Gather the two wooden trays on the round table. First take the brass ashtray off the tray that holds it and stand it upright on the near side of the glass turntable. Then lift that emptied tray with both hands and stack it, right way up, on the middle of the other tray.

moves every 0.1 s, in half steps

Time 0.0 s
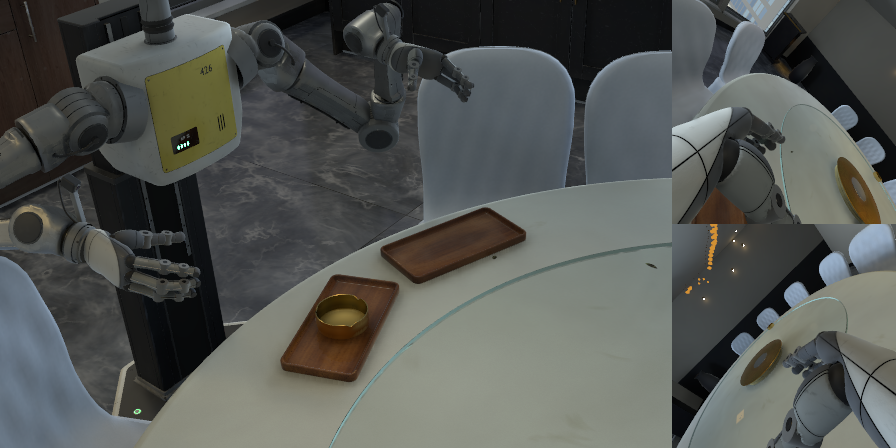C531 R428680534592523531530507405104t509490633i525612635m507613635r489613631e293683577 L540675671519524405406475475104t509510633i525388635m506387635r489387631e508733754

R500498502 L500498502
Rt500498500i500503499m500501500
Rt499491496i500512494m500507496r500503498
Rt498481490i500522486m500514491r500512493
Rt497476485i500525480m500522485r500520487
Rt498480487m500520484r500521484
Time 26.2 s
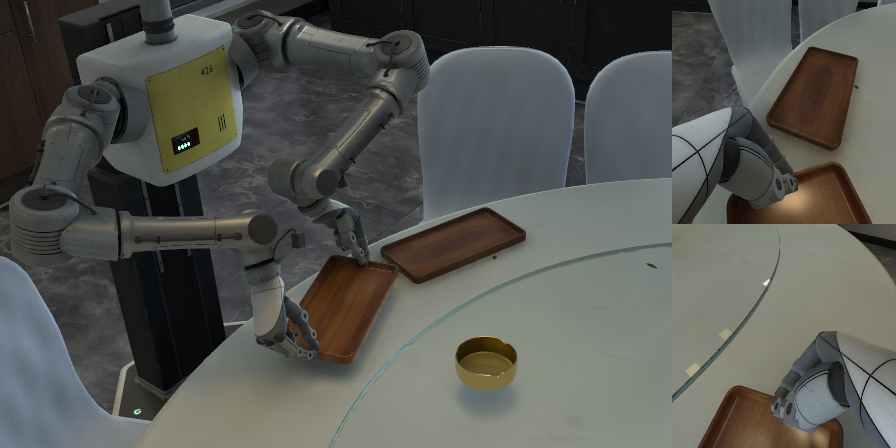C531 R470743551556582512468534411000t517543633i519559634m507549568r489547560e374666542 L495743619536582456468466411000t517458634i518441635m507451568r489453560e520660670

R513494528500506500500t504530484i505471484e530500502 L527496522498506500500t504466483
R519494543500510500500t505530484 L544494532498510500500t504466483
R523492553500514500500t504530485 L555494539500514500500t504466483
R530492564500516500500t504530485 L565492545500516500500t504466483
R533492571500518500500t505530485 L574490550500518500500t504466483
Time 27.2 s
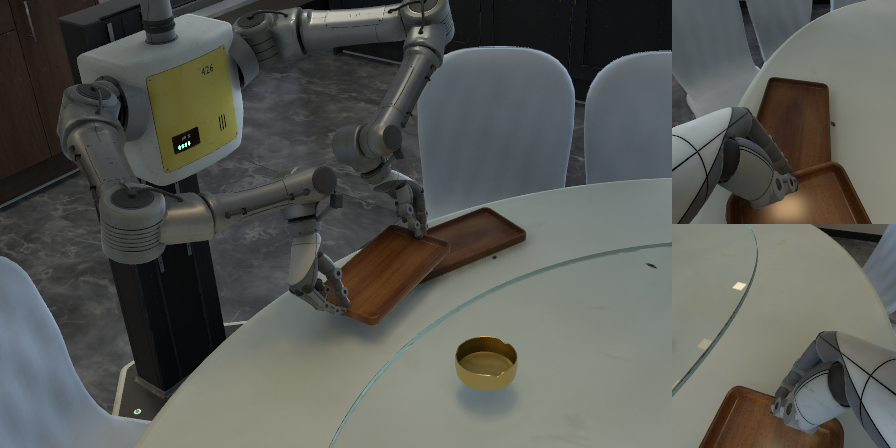C531 R485741580557582496446534423000t517543633i518559634m507549568r489547560e407673551 L527741639522582447446466423000t517458634i518441635m507451568r489453560e537650707

R540498582500518500500t505530485 L576496550500518500500t504466483
R540498582500518500500t505530485e595498559 L576498548500520500500t504466483e507482590
R540498584500520500500t505530485e596474565 L576496548498520500500t504467483e501482589
R540496584500520500500t505530485e596464571 L575496546498520500500t504467483e497486582
R540498584500520500500t505530485e589466576 L575496546500520500500t504466483
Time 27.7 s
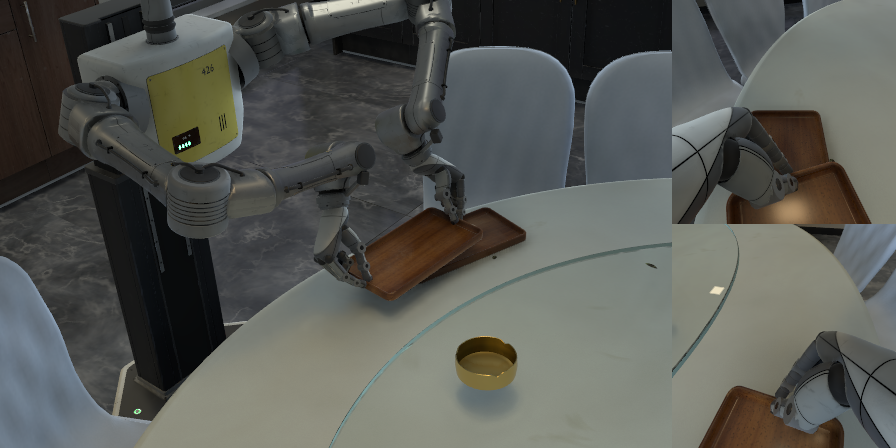C531 R495741601555582486433534434000t517544633i518559634m507549568r489547560e432671567 L547741651513582444433466434000t517458634i518441635m507451568r489453560e538646731

R542498582502518498500t505530485e584462583 L573496544500520500500t504467483
R542500582502518498500t505530485e576480586 L573498544500518500500t504467483
R540504580502520500500t505530485e566496585 L569504541498518500500t504467483
R536508577502520500500t505530485e559502588 L566508537498518500500t504467483
R534514567500516498500t505530485e548510581 L556512533498516500500t504467483
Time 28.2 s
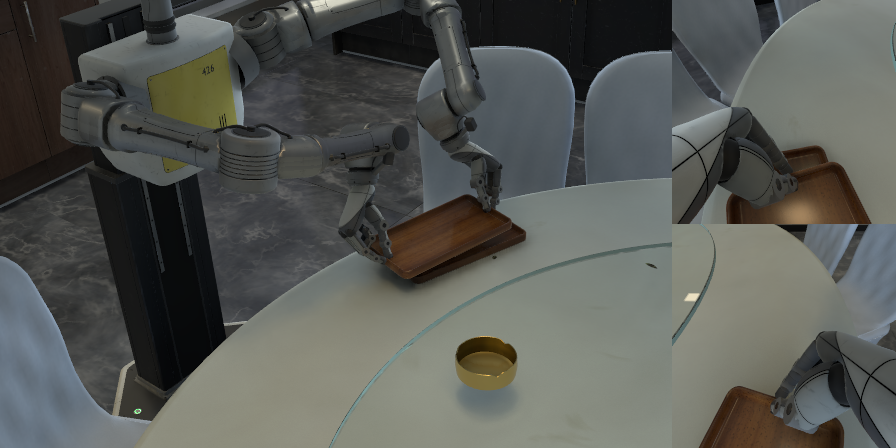C531 R506743622551583476422533447000t517543633i518559634m507549568r489547560e450667589 L565743662502582443423465447000t517458634i518441635m507451568r489453560e536645748

R529516556500510498500t505530485e536516567 L547514530500512498500t504467483
R521520543502506498500t505530485 L531520524500510498500t504467483
R514514530502506498500t505530485 L522514515500506500500t504467483
R506508515t505530485 L511506507t504467483
Rt505530485 Lt504467483
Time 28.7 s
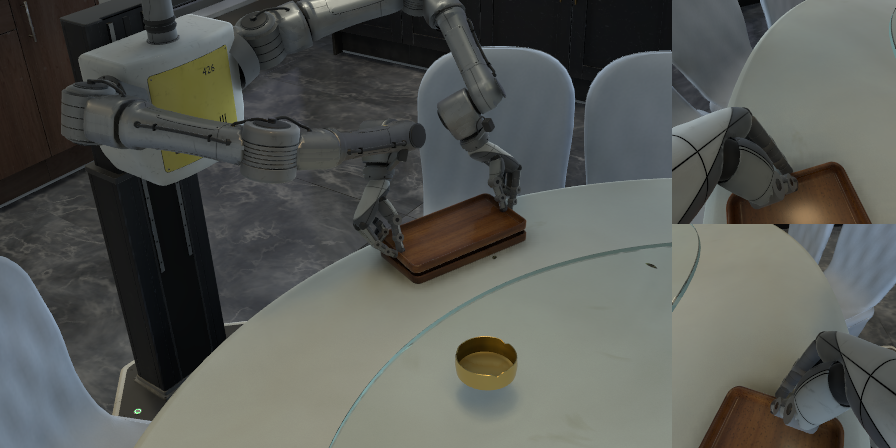C531 R512747632550582473418534453000t517543633i518559634m507549568r489547560e456670601 L574747668498582443419466453000t517458634i518441635m507451568r489453560e535647752

Rt505530485 Lt504466483
Rt505530485 Lt504466483
Rt505530485 Lt504466483
Rt505530485 Lt504466483
Rt505530485 L496498499t504466483
R494498497t505530485 L492496497t504466483
Rt505530485 Lt504466483
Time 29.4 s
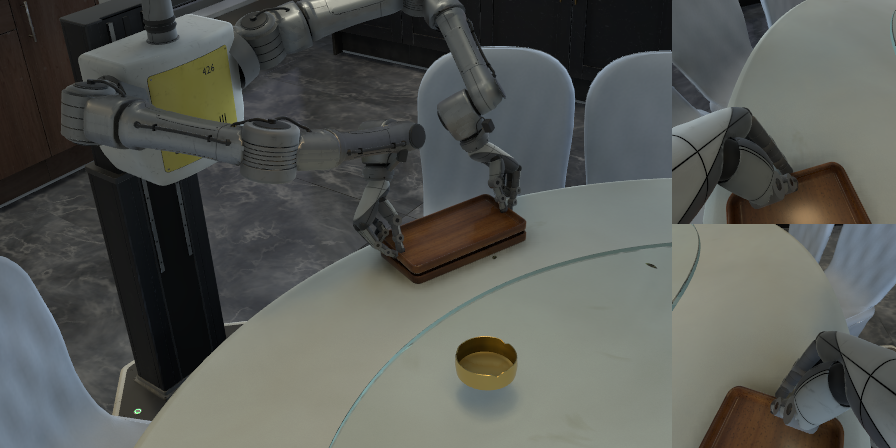C531 R512747632550582473419534453000t517543633i518559634m507549568r489547560e456670601 L574747668499582443419466453000t517458634i518441635m507451568r489453560e535647752

Rt505530485 Lt504467483
Rt505530485 Lt504467483
Rt505530485 Lt504467483
R498500500t505530485 L498500500t504466483
R498504500t505530485 L498504498498502500500t504466483
R498510500t505530485 L498508498t504466483
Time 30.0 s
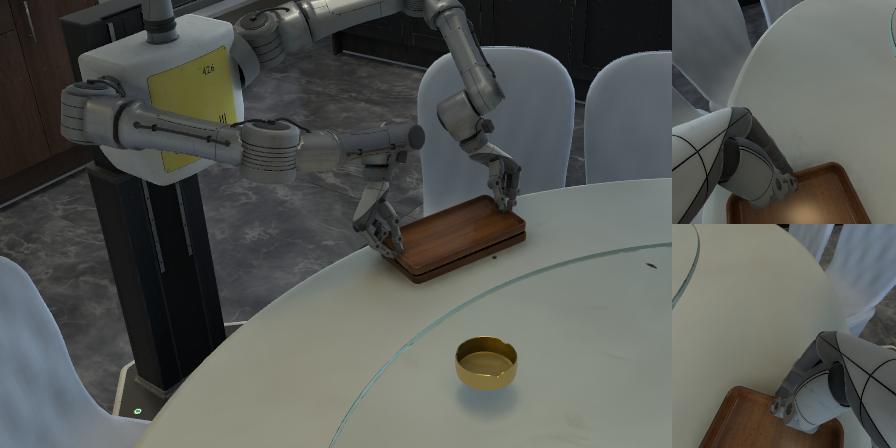C531 R511748631550582473419534453000t517543633i518559634m507549568r489547560e456671600 L574748667498582443419466453000t517458634i518441635m507451568r489453560e535647751

R498510500t505530485 L498510500t504467483
R498508500t505530485 L496508499t504466483
R498506502t505530485 L496506499t504466483
R498506502t505530485 Lt504467483
Rt505530485 Lt504467483
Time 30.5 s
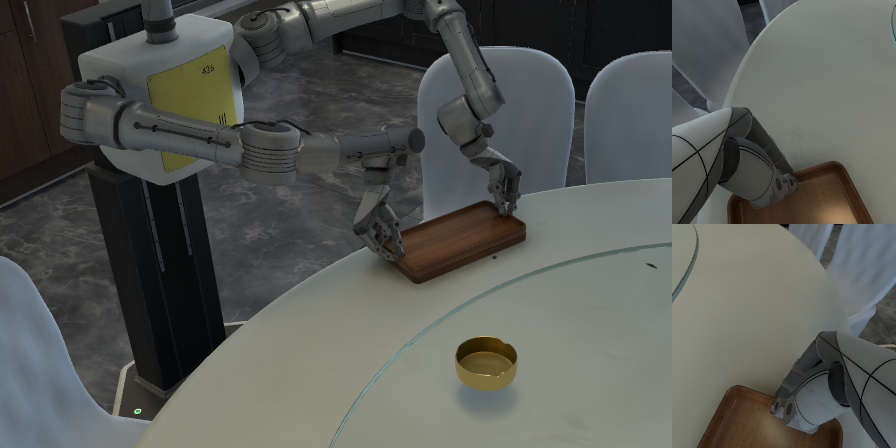C531 R511750631550582473419534453000t517543633i518558634m507549568r489547560e456672601 L574750667498582443418466453000t517458634i518441635m507451568r489453560e535648751

Rt505530485 Lt504467483
Rt505531485 Lt504467483
Rt505531485 Lt504467483
R498506500500500500500t503519492i503482492 Lt502479491i504520491
R498504500t500503499i500497499 Lt500496499i500504499
Rt500499500i500501500 Lt500501500i500499500
hold
R500500502i500501500 L496496499502500500500t500500499i500500499
Rt500500499 Lt500501500i500500499
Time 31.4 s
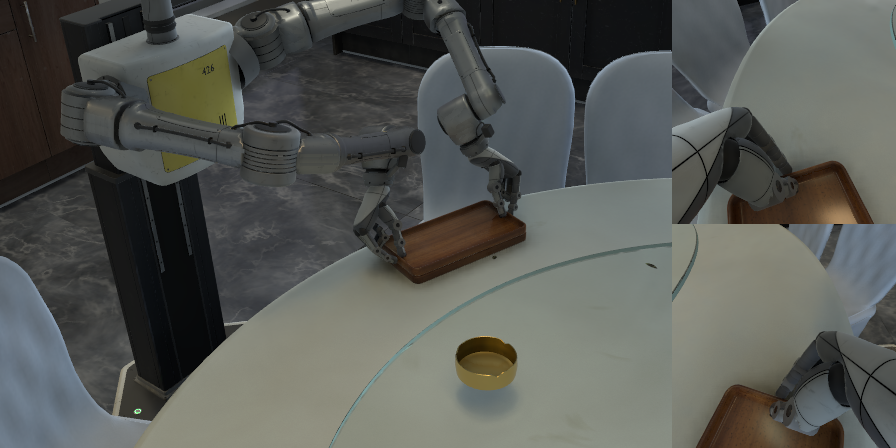C531 R512750631550582473419534453000t517540634i518561634m507549568r489547560e456672601 L574750667498582443418466453000t517460634i517438635m507451568r489453560e535648751

R498492500t500497500i500503500 L496492499t499503500i499497500
R496480499t498490500i499510500m500501503r500498504 L496482499t499508500i499492500m500499503r500502504
R492462499t498487500i499516500m500498507r500499505 L496466501t498511500i499487500m500502507r500501505
R484442498t498487501i499516501m500499505r500499506e498456488 L495448505t498512500i499487500m500501505r500501506
R471426494t498488500i499513501m500499507r500499506e496434483 L493432511t498511500i500488500m500501507r500501506
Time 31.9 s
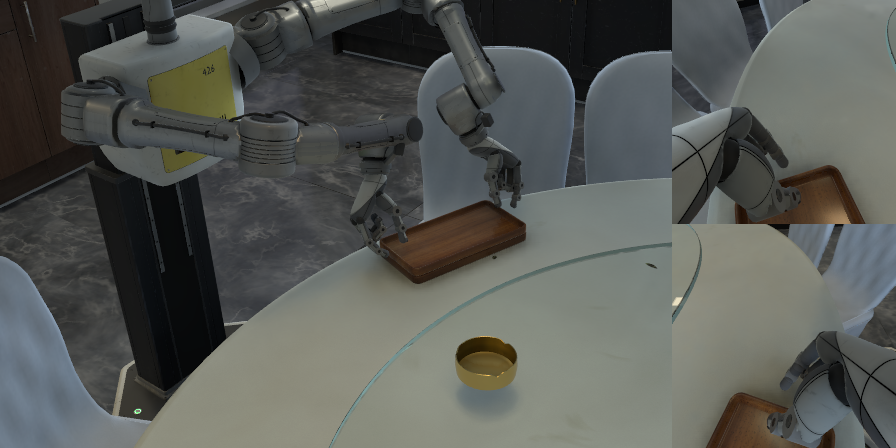C531 R510741631550582473419534453020t515526634i517578635m507547574r489545566e456667599 L573742668498582443418466453018t515472634i516424635m507453574r489454566e534645753

R452416494t498489500i499510500m500500506r500499505e489408478 L487420521t498511500i500490500m500500506r500501505
R435416490t498489500i500510500r500498504e480410469 L484414530t498511500i500490500r500502504
R427424489i500506500m500500503e474420466 L481418534t499510500i500492500
R429434487e475424477 L481428534
R441448488r500500501e476438481 L486442528m500500501r500500501
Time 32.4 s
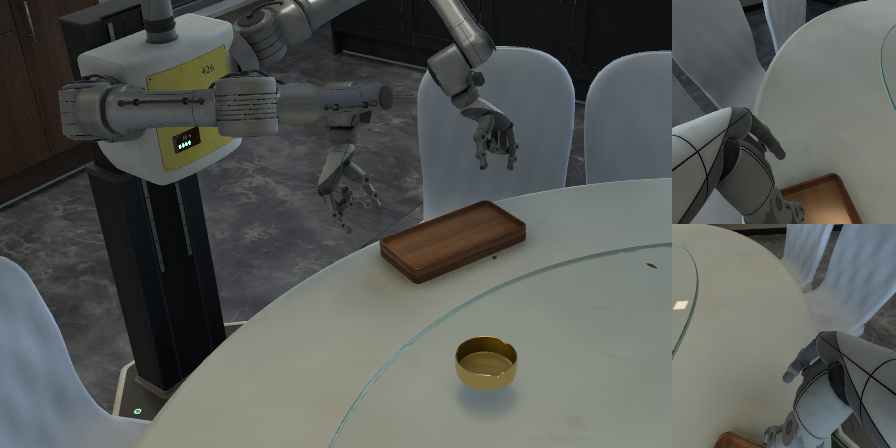C531 R494722628551582473419535453038t513514634i516589635m507547580r489543571e450645592 L570723676499582443418466453038t513486634i516412635m507453580r489457571e527636766

R457464492 L489460521
R478482497i500499500 L493480509
hold
L498498500
hold
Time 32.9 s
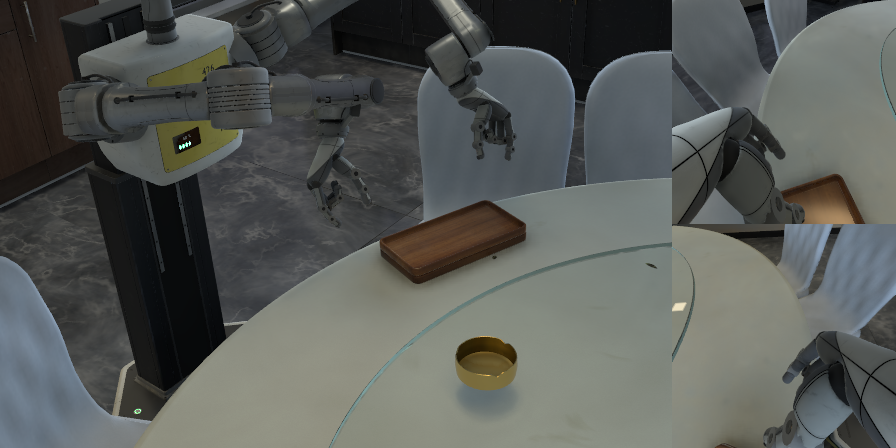C531 R490719628550582473419534453038t512514634i516588635m507547580r489543572e448640590 L569719678498582443418466453039t512487634i516412635m507453580r489456571e525635770

R496498499
hold
hold
hold
hold
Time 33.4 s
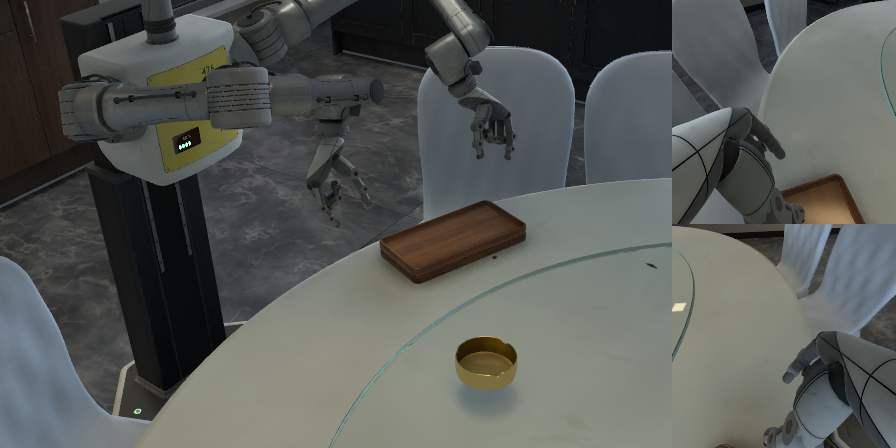C531 R490719628550582473419534453038t512514634i516588635m507547580r489543572e448640590 L569719678498582443418466453039t512487634i516412635m507453580r489456571e525635770

hold
hold
hold
hold
hold
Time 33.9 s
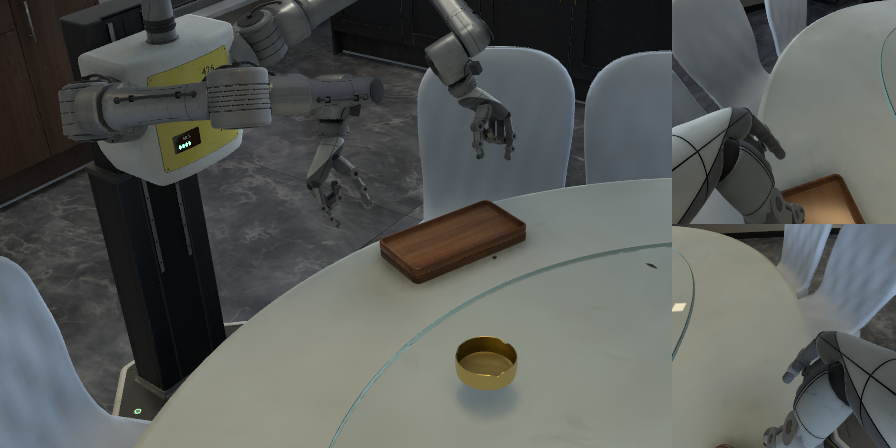C531 R490719628550582473419534453038t512514634i516588635m507547580r489543572e448640590 L569719678498582443418466453039t512487634i516412635m507453580r489456571e525635770

done
